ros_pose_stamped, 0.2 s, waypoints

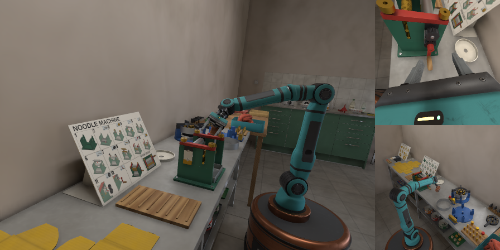R 599 285 165, 31 73 -62, 92 -6 39, 70. Base. Camera 374 1461 455, 28 -94 -21, -95 -31 8
pose: {position: {x: 0.5989, y: 0.2850, z: 0.1652}, orientation: {x: -0.596, y: -0.673, z: -0.415, w: 0.141}}
gripper: {position: 0.0697}
base: {forward: 0.0000, left: 0.0000, turn_left: 0.000}

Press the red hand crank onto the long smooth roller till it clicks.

pose: {position: {x: 0.5982, y: 0.2836, z: 0.1674}, orientation: {x: -0.597, y: -0.673, z: -0.415, w: 0.140}}
base: {forward: 0.0000, left: -0.0001, turn_left: -0.001}
